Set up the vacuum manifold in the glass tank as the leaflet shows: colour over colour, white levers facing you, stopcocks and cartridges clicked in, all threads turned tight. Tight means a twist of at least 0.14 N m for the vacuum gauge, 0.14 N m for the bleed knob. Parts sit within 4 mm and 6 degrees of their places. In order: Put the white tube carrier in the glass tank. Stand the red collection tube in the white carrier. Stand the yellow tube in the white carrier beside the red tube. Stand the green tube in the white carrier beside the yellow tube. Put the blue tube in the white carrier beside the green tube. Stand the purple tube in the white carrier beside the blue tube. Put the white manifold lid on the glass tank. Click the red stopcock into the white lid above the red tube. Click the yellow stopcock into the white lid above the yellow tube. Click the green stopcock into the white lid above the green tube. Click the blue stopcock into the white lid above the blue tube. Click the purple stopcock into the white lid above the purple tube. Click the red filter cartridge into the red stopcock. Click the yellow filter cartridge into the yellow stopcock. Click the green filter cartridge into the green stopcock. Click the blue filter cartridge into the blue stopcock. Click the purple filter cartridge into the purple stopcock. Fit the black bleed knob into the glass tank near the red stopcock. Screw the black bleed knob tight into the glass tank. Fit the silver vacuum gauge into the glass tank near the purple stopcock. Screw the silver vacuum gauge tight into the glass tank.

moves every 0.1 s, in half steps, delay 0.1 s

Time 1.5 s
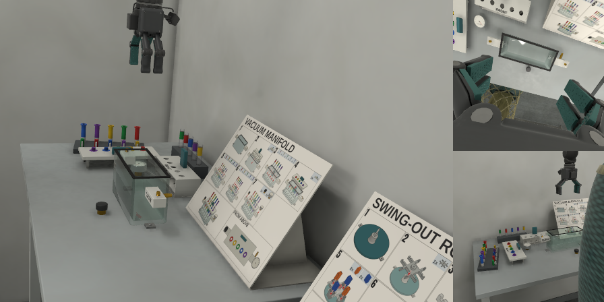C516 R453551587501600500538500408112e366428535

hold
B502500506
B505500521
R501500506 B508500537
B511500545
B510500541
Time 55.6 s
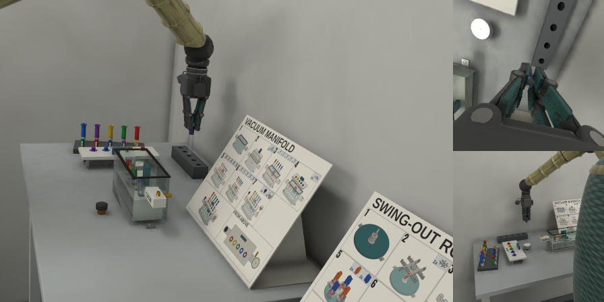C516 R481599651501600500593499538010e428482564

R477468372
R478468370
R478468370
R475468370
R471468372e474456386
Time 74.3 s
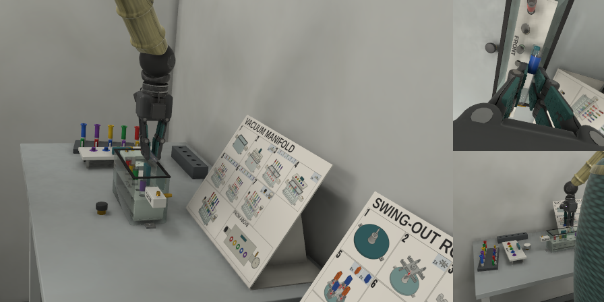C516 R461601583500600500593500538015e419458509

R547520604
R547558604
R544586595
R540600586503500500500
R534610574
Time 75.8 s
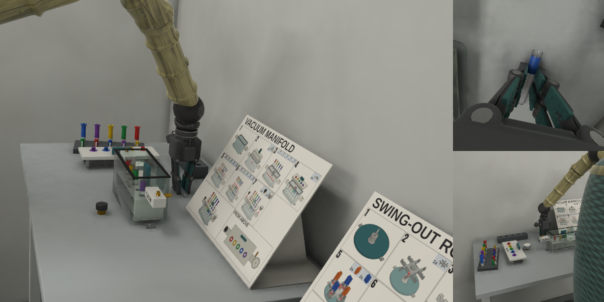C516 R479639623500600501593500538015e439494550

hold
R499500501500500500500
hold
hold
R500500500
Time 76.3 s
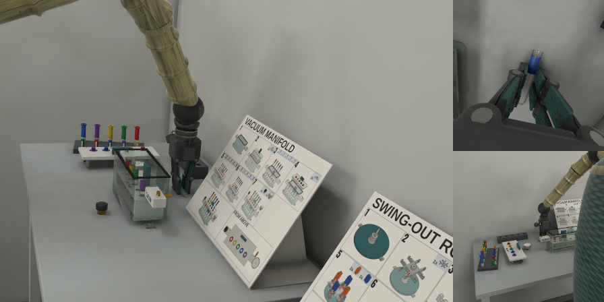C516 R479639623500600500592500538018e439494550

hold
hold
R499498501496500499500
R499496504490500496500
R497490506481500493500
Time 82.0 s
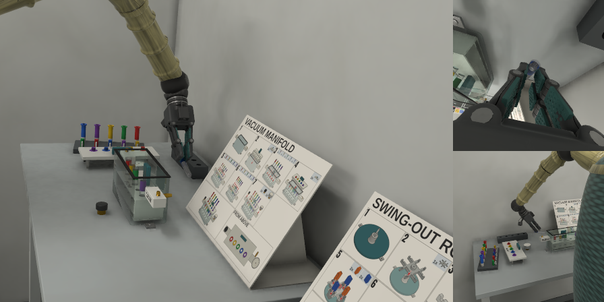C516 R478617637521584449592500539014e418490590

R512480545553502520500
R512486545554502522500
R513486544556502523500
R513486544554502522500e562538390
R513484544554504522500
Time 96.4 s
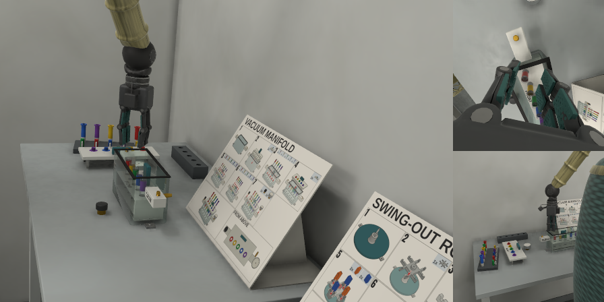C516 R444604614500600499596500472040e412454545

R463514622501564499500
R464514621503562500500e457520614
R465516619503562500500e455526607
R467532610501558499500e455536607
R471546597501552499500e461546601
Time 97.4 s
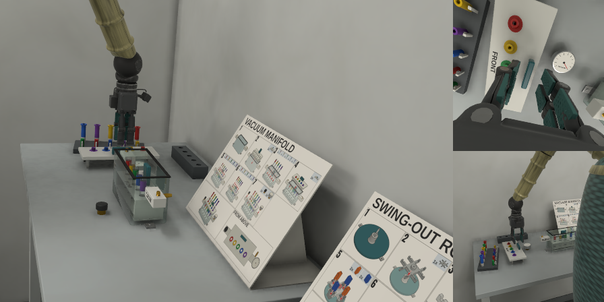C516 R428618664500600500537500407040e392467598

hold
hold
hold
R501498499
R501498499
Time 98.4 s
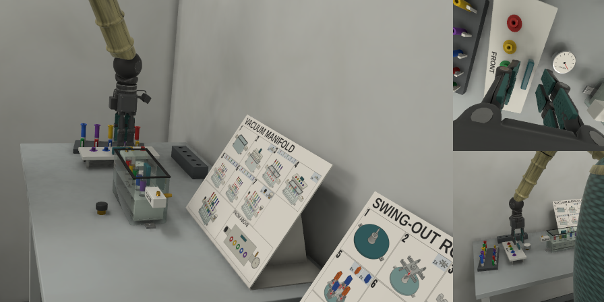C516 R428620664500600500537500407040e393468597

R497528500
R500526500
R500520500
R500514500
R500508500
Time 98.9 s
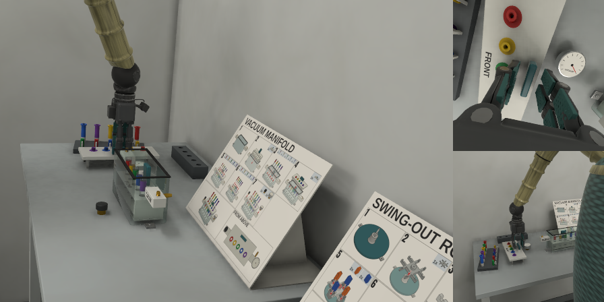C516 R427627664500600500537500407040e394472600

R500504500
hold
R499500499499500501460
hold
R500498500500500500500
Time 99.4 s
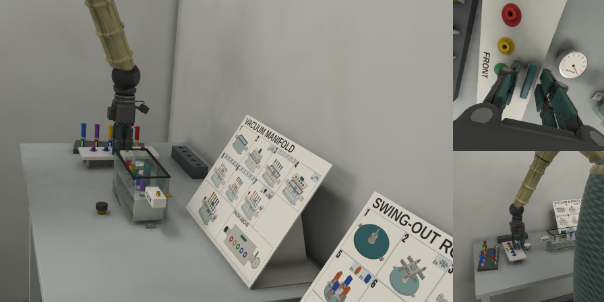C516 R427628663500600500537500407026e394473601

hold
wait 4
R499498501
hold
hold
hold
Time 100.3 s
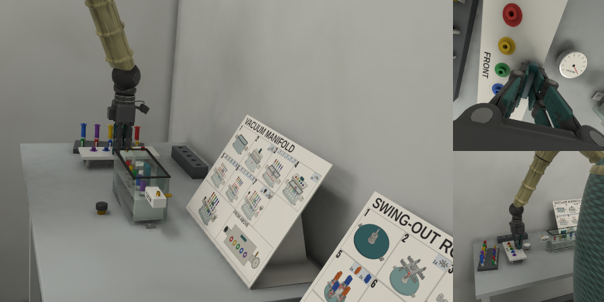C516 R427628664500600500538500407012e394473601

R501480496501498499500
R503458489501492499500
R504424467500480500500
R508398446499468501500
R513390426501456501500
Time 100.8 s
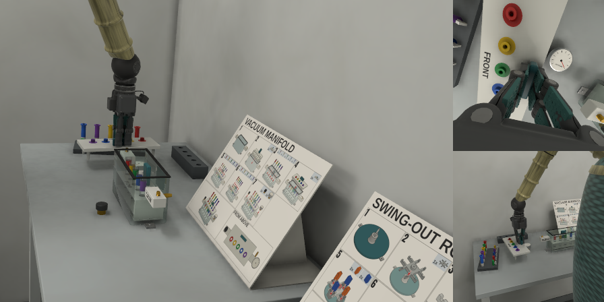C516 R428616659501600500547499412012e393466595

R515400412501448501500
R518416398499438501500e536442359
R518432389499432501500e543458352
R519448379500428503500
R520458375500424503500
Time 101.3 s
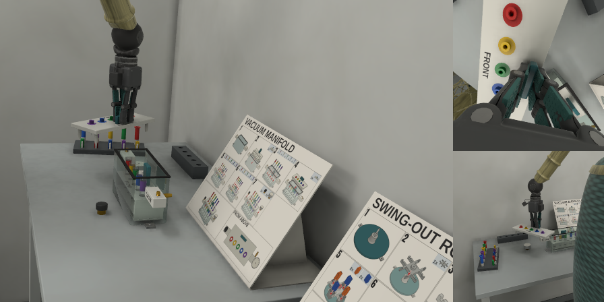C516 R433593633501600500587499451012e399448561

R520464372499422501500
R520466375499424501500
R519474382499430501500
R518486392499436501500e524524357
R511504422499452501500
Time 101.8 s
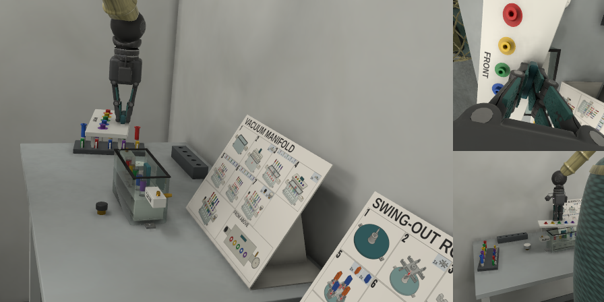C516 R439585599501600500598499519012e408446518

R508516452499470501500
R502514480499486501500
hold
hold
hold
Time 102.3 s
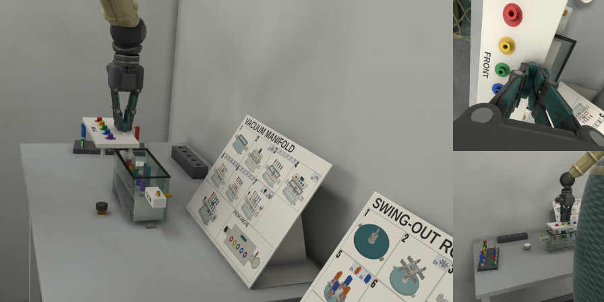C516 R440587590500600500593500538012e412451504

hold
R500498500
hold
hold
R500498500
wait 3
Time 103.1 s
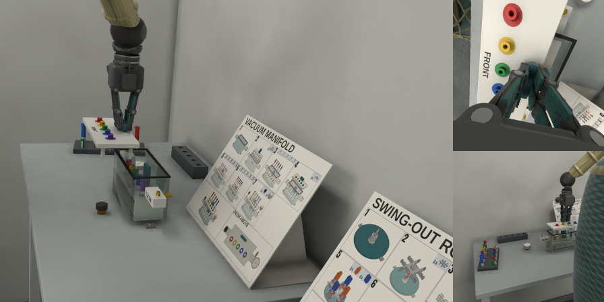C516 R440587590500600500593500538012e412451504

R516502501
R535504501
R555508503
R567512503
R569512503e533532501
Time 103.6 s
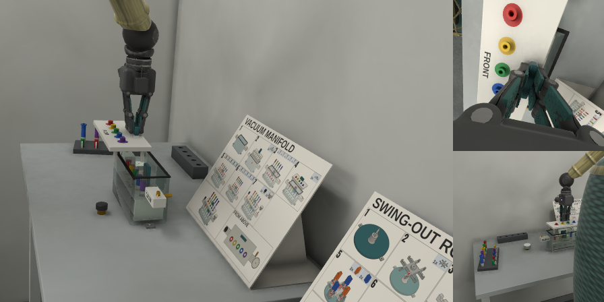C516 R450589591500600500593500538012e415454504

R564514503e531532502
R542530502e527528512
R520546500e523524519
R506548500e519520521
R499540501e516516518
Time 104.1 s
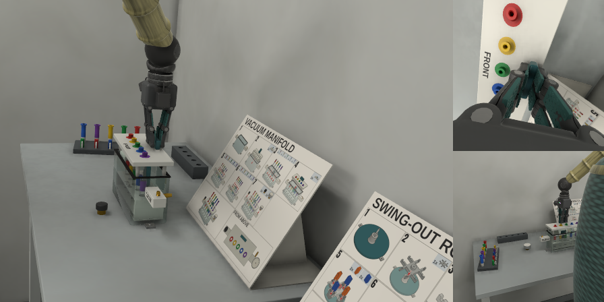C516 R462598591500600500593500538012e423462507

R499526501e509510514
R499514501e506506508
R499508501
R500504500
R500502500500500500500
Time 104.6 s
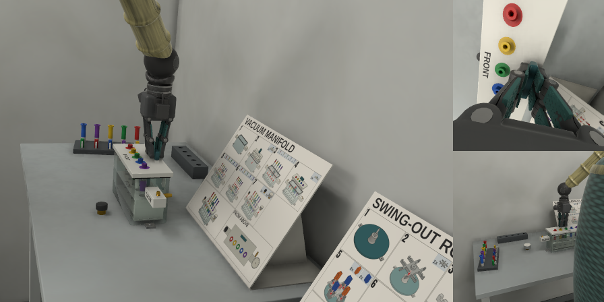C516 R462604591500600500593500538012e426465510

hold
hold
R500498500500500500500
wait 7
R499500501500500500512
hold
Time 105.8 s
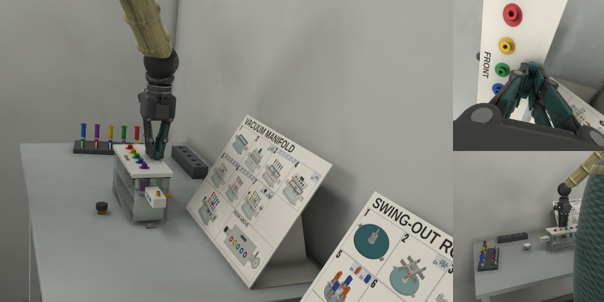C516 R462604591500600499592500538012e425465510

hold
hold
hold
hold
R500484500
R497466503
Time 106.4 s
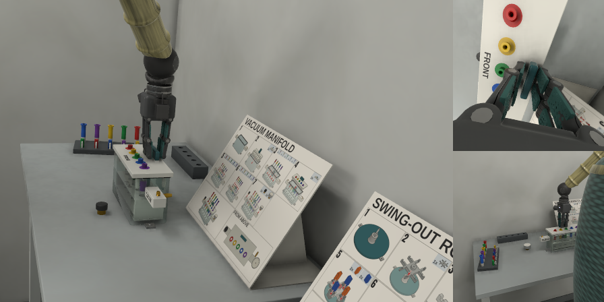C516 R462604591500600499592500538024e425465510

R490450516
R478450534500502500503
R462472566500504500503
R448504591500504500500e497494578
R440520609500506500500
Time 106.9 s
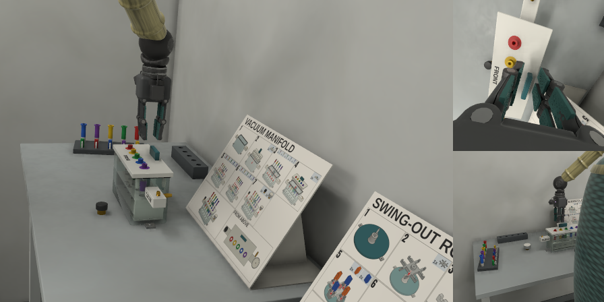C516 R456594601501600500593500536027e421459514

R436524616500506500500
R433524616500506500500
R430524619501506501500e488512613
R431526617501506501500e486518609
R436526616503506500500e479518611
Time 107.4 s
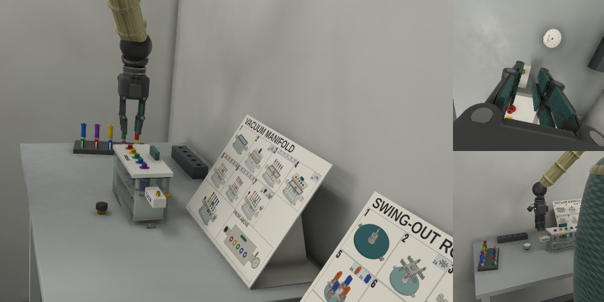C516 R437601633500600499595500531027e418460545

R436526616503506500500e474522608
R433524619501506499500e469526607
R431524617500506500500
R434524617501506501500
R434524617503508500500
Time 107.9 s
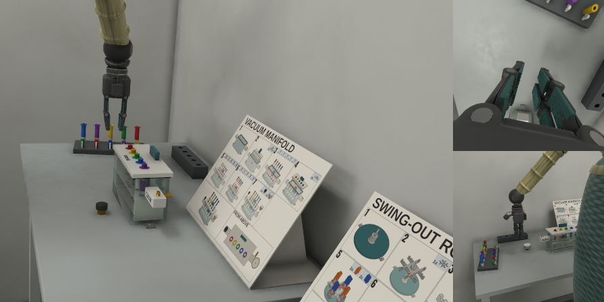C516 R419608665500600499597500526027e411467575

R434528614501508499500
R438540610501506499500e462554594
R445556600503504500500
R462556571503502500500
R478544540501502499500
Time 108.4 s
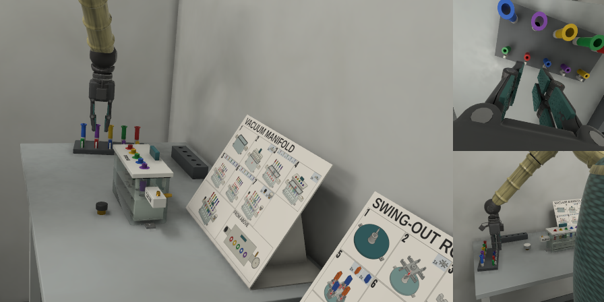C516 R402619693500600499598501520027e400480602

R490524519
hold
hold
hold
hold
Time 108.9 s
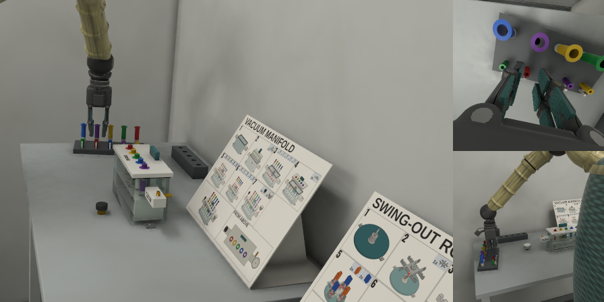C516 R401624697500600500598500520027e397486608

hold
R496510499
R493522499501500501500
R496530499
R500530500
R500526500
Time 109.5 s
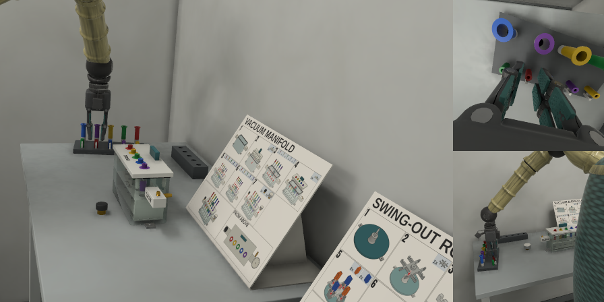C516 R400628697500600500598500520027e398488609

R499522499
R499516499
R500510500
hold
hold
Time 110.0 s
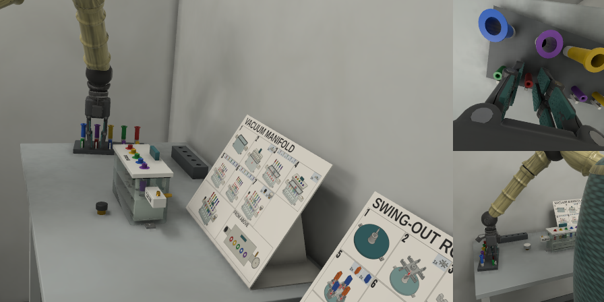C516 R400633697500600500598500520027e398491611

R499500501500500500473
hold
hold
hold
hold
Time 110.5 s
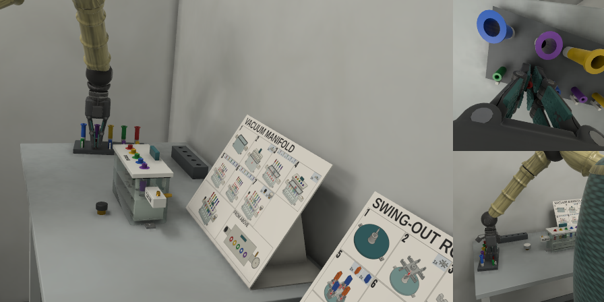C516 R400634697500600500598500520007e398491611

hold
R499482499
R501466496500502500500
R510456479500508500500
R518456459500516500500e508454463
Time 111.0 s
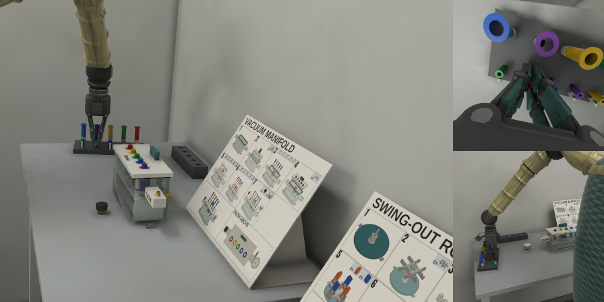C516 R400630697500600500598500519006e397489610

R533456432500530500500e512442447
R545458407499540501500
R552458392499546501500
R555456386497550500500
R553456384497550500500
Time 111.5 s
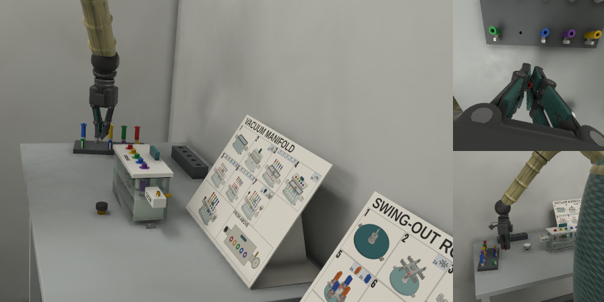C516 R409619677500600501599500490006e399472595

R552458386497548500500
R553458387497548500500e501442424
R556456384499550501500
R555458386500550500500
R555458386499550499500
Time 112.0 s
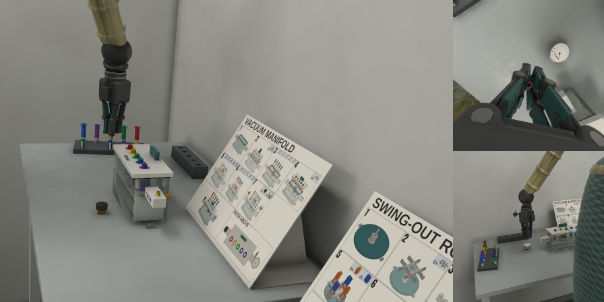C516 R424607646500600501584501446006e399455574

R553456387497550500500
R552458389497548500500
R549468394497544500500
R545480404497540500500e496480446
R531500436497530500500
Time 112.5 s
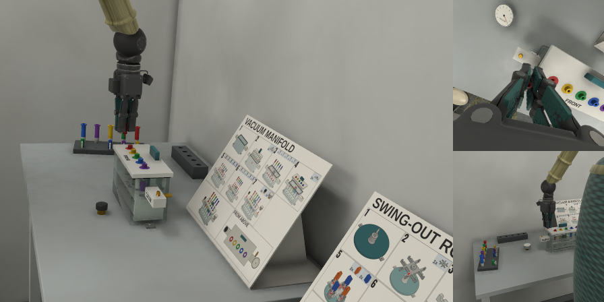C516 R438596615500600501552501414006e396443555

R519516463497518500500
R510514484
R503506497
R500500500501500499500
hold
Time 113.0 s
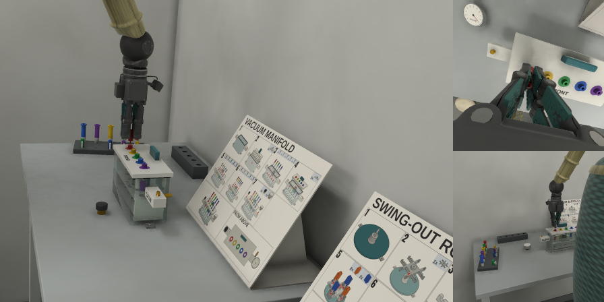C516 R443598605500600500538500408006e397443551

hold
R500504500
R500506500
R500510500
R500512500
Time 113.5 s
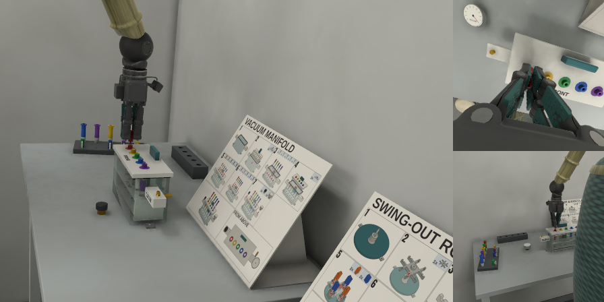C516 R443598605500600500538500408006e398443551

R500514500
R500514500
R500512500
R501516501
R501518501
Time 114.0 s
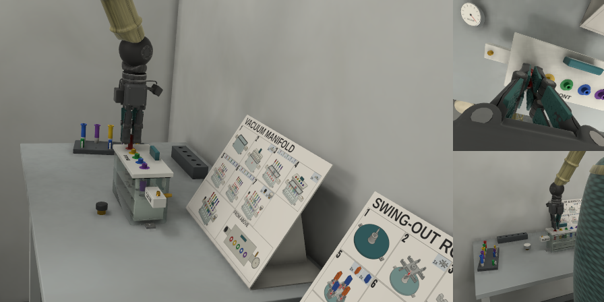C516 R443601605500600501538500408006e399445552

R501516501
R500508500
R500500500
R500498500
hold
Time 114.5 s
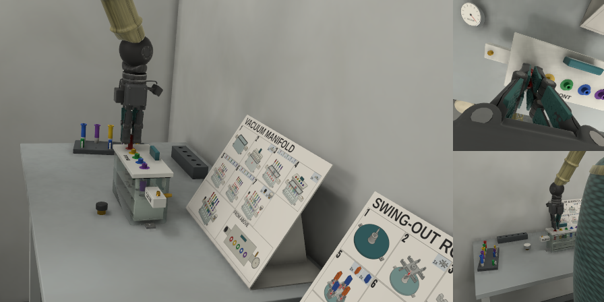C516 R444601605500600501538500408006e399444552

hold
hold
R501500501499500501514
hold
hold
hold
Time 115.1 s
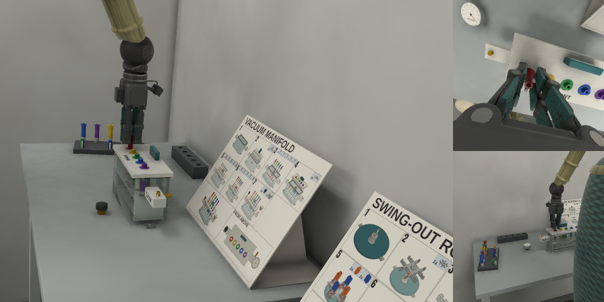C516 R444601605500600500538500407020e399445552

hold
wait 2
R497484500
R499466501
R497450511500496500500
R496450530500488500506
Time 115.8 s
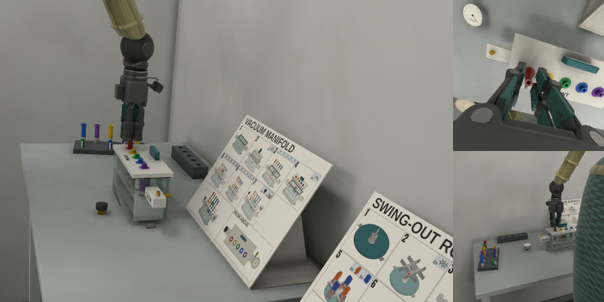C516 R444597605500600500538500408020e397443551

R494476561500476500500
R490506591500464500500
R491528613500456500500
R489534623500452500500e538552564
R487536626500448500500e538560567
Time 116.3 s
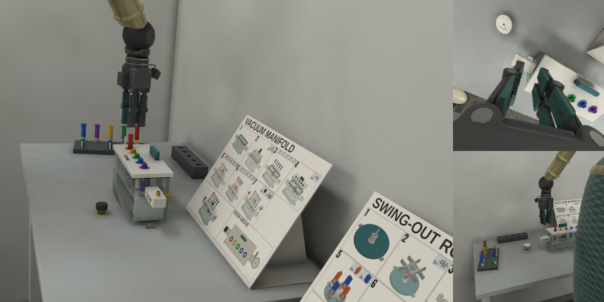C516 R442592621500600500557500418026e398446557

R488536625501450499500e532562567
R487536629503450500500e530566570
R487534626501448501500e528570569
R487536626503448500500e524576570
R487536626503450500500e521580570
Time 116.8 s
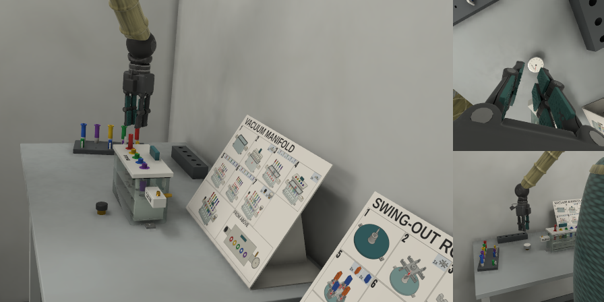C516 R438603659499600499591500458026e407464577

R487536626501450499500e515584573
R489540626501450499500
R489556618503454500500
R489570603503458500500
R493568574503470500500
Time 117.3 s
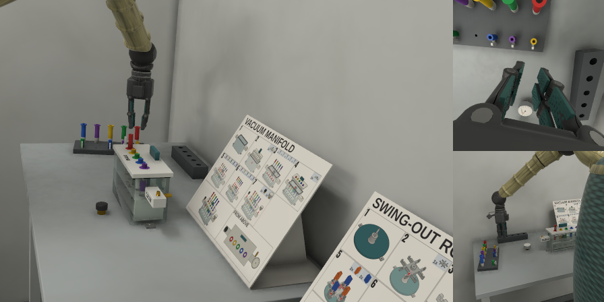C516 R435614692500600499600500503026e411488597

R495552545503482497500
R498528520503490497500
hold
hold
hold
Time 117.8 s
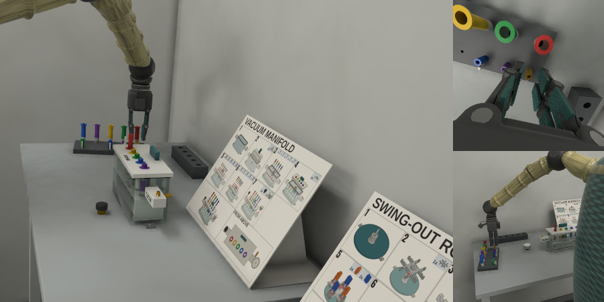C516 R433625704500600499598500520026e410502606

R503516500
R501530499
R500534500
R500528500
R500520500501502501500
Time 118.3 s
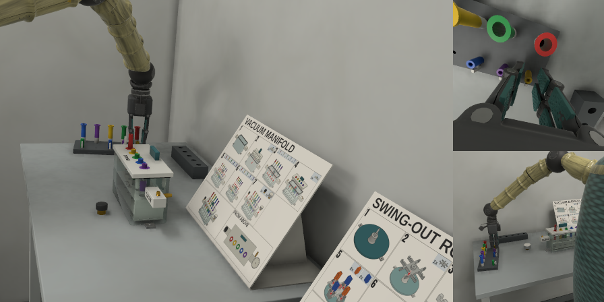C516 R434630704500600500598500520026e410505607

R500510500
R501504499
hold
hold
R499498501500500500474
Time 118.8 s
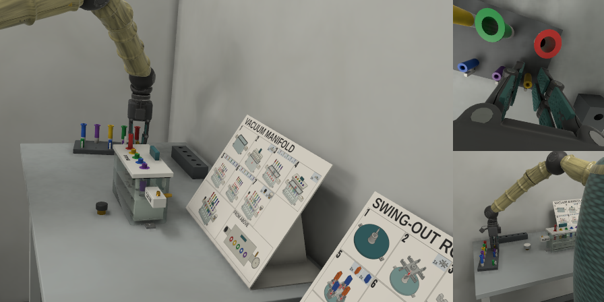C516 R434634704500600500598500519026e411507607

hold
hold
R500500500
hold
hold
R501482499
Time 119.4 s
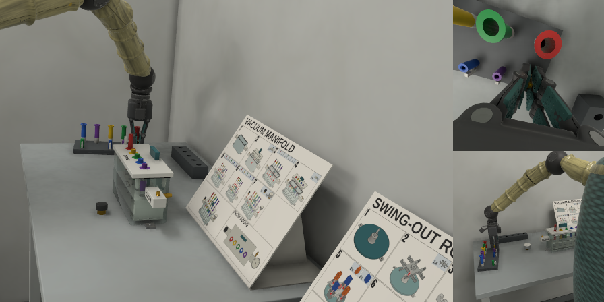C516 R434633704500600500598500519006e411507608

R500458494
R502424477500508500500e501438467
R505402452500518500500e502412449
R510398421500528500500e500394431
R514414397499538501500e499394421
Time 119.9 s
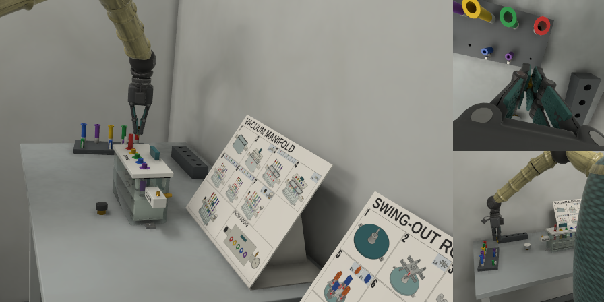C516 R435619699500600501599500513006e411494601

R516438379499544501500e497400417
R515456372499546501500e494410419
R515464367496548501500e489418420
R516462365496550501500e484424421
R517462364499550501500
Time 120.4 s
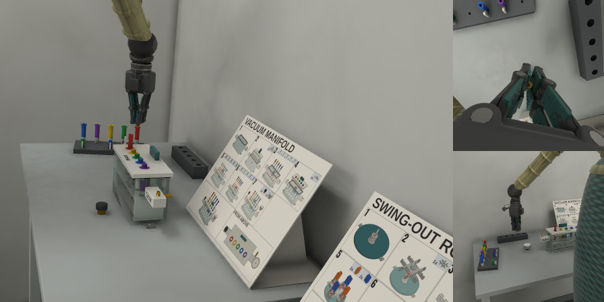C516 R439602663500600501595500469006e409468579

R516464365499550501500
R516464365497550500500
R516464368497550500500
R517464367497550500500e472446420
R516466368499548501500e472452420
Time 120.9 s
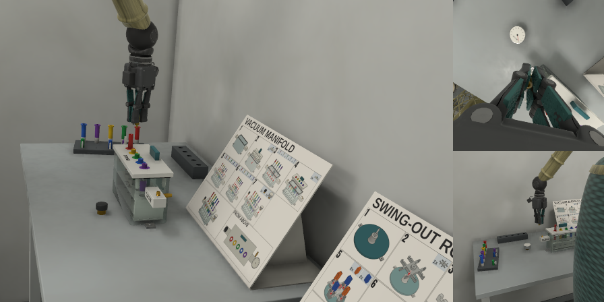C516 R443592627501600501571500429006e402448557

R518470372499546501500e469458431
R515482384497544500500e472466442
R508516414497532500500e492490473
R506548445497520500500
R507558473497512500500
